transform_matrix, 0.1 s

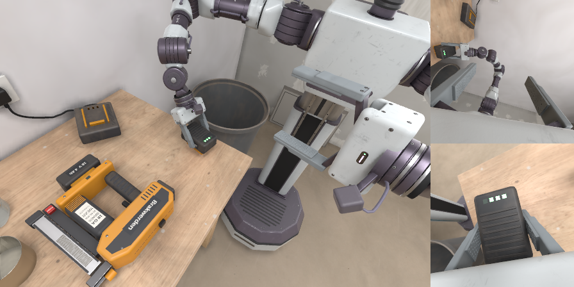R 385 -325 931, 10 54 -84, 99 -17 1, 71. L 559 -81 1320, -30 -94 -14, -6 -13 99, 104. Camera 859 -71 1526, -62 -25 -75, -50 85 13
right matrix: 0.137 0.986 0.097 0.385 0.827 -0.167 0.537 -0.325 0.546 0.007 -0.838 0.931; gripper: 0.071
left matrix: 0.953 -0.058 -0.298 0.559 -0.303 -0.130 -0.944 -0.081 0.016 0.990 -0.141 1.320; gripper: 0.104

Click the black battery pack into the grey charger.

right matrix: 0.198 0.962 0.188 0.398 0.795 -0.270 0.543 -0.330 0.573 0.042 -0.818 0.948; gripper: 0.062
left matrix: 0.953 -0.059 -0.297 0.558 -0.303 -0.130 -0.944 -0.080 0.017 0.990 -0.141 1.320
